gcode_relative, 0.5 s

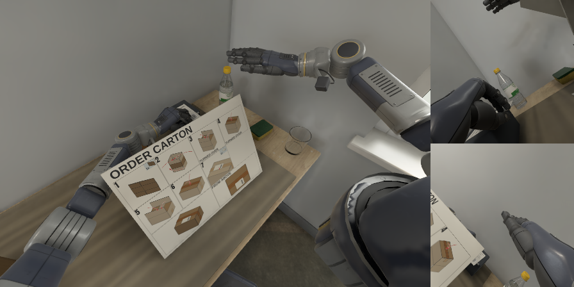R 543 -301 298, 37 44 -82, 53 63 57, 28, tips 56 104 74, 26 141 100, 4 153 102, -18 145 97, -39 123 85. L 667 -115 92, 32 -67 -67, -29 60 -74, 1, tips 15 -41 125, 24 -56 126, 6 -58 126, -10 -41 66, -21 -39 59. Base. Head -20 50. Camera 106 -28 625, 60 -22 -77, -34 -94 0

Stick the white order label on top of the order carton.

T1 G91 G1 X0.0 Y0.0 Z0.0 A0.0 B0.0 C0.0 S28.4
T2 G91 G1 X0.3 Y-0.3 Z0.3 A0.0 B0.0 C0.0 S0.4
T2 M100 (thumb) 1.1 -10.2 -3.9
T2 M100 (index) -1.4 5.5 -3.1
T2 M100 (middle) -0.4 8.9 -3.2
T2 M100 (ring) 0.0 0.1 -3.3
T2 M100 (little) -0.5 -0.9 -2.5
